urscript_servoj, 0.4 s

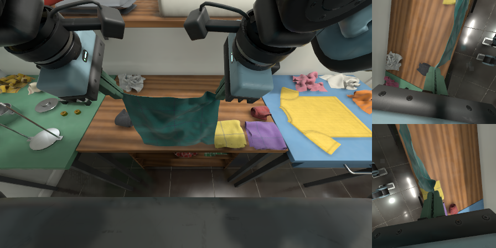R joints 132 31 -71 124 91 -101 5, 422 -81 1078, 37 9 -92, 93 -4 37, 2. L joints 130 45 -68 130 94 -101 -4, 422 161 1079, 37 -10 -92, -93 -4 -37, 1. Torso joints 377. Base. Head 0 54. Camera 198 0 1269, 58 0 -81, 0 -100 0
servoj([2.2983, 0.5326, -1.2378, 2.1670, 1.5888, -1.7608, 0.0853]) # right
rq_move(250) # right
servoj([2.2704, 0.7929, -1.1816, 2.2607, 1.6373, -1.7546, -0.0769]) # left
rq_move(252) # left
set_torso([0.377])
set_base([0.000, 0.000, 0.0000])
set_head([0.0016, 0.9491])

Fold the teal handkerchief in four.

rq_move(244) # right
servoj([2.2708, 0.7933, -1.1819, 2.2606, 1.6382, -1.7544, -0.0772]) # left
rq_move(255) # left
set_head([0.0006, 0.9482])
